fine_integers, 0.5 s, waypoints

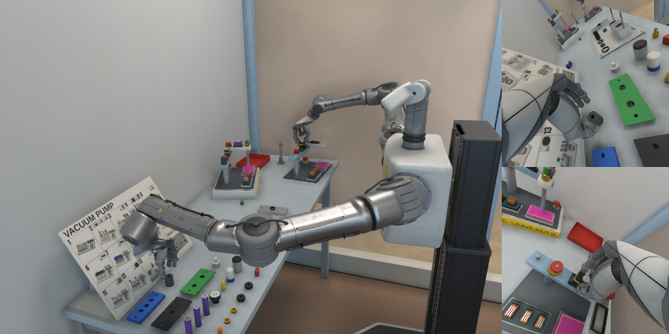R 537 -695 937, -8 7 -99, 97 -21 -9, 14, tips 16 34 134, 25 65 135, 1 62 134, -11 46 60. L 760 333 841, 0 0 -100, -14 99 0, 46, tips 14 -20 134, 26 -82 135, 7 -82 135, -11 -43 71. Base. Camera 145 1240 1583, 31 -88 -36, -95 -31 -5
53666,-69501,93743,-23654,-19079,343,1351,1585,3389,13366,2502,6475,13513,143,6244,13410,-1073,4612,5980,76029,33320,84087,2133,-31302,-13,4607,1355,-1986,13380,2608,-8202,13527,663,-8223,13528,-1092,-4301,7088,0,0,0

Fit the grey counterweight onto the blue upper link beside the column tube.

54156,-69517,93217,-23651,-19081,341,13,1936,6890,11866,2270,4914,12908,553,4452,12476,-1070,4588,6017,76053,33443,81484,2134,-31357,60,4019,1388,-2286,13385,2558,-7902,13527,664,-7923,13528,-1092,-4301,7098,-4,1,-3
